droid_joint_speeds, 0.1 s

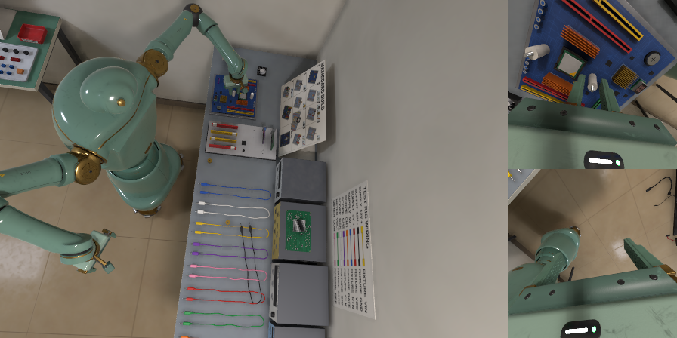R joints 38 143 -29 124 158 -84 25, 300 -457 276, 0 0 -100, 0 -100 0, 110. L joints 66 92 -68 116 112 -92 3, 385 460 52, 0 0 -100, -77 -64 0, 28. Torso joints 232. Base. Camera 647 -355 1371, 0 34 -94, 91 40 14

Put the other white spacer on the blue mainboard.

[0.00, 0.00, 0.00, 0.00, 0.00, 0.00, 0.00, 0.00, 0.00, 0.00, 0.00, 0.00, 0.00, 0.00, 0.00, 0.73, 0.000, 0.000, 0.000, 0.00]
